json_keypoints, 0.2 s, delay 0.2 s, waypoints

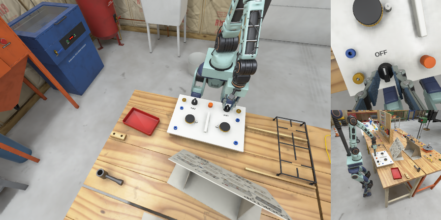R 333 88 959, 0 0 -100, 1 -100 0, 30. Base. Camera 934 -41 1717, -52 -22 -82, -31 95 -6
{"arm": {"points": [333.4, 88.5, 1078.6, 332.6, 113.0, 958.5, 333.1, 63.0, 958.7]}, "base": [0.0, 0.0, 0.000]}

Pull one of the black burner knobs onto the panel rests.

{"arm": {"points": [333.3, 88.8, 1078.7, 332.8, 98.0, 958.7, 333.1, 78.0, 958.8]}, "base": [0.1, 0.0, 0.000]}
